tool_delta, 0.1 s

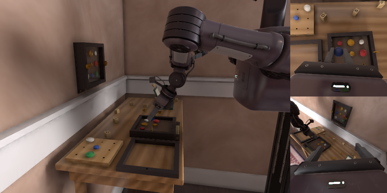R 236 33 1129, -87 36 -34, -45 -31 84, 110. L 28 294 798, -51 84 17, 33 1 95, 30. Base. Camera 383, 0 25 97, 100 0 0

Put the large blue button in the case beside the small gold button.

R500500501500500500500 L477512522500499499471 B500500500
